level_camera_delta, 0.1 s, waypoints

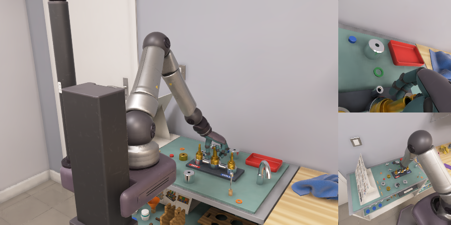R 205 639 1295, 0 100 0, 97 0 25, 42, tips 15 19 125, 24 75 125, 6 76 125, -10 42 63, -22 40 57. Base. Camera 724, 0 32 95, 100 1 0

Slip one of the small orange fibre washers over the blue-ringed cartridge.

R500459500500500500499t500499500i500500500m500500500r500500502l500500501 B500500500
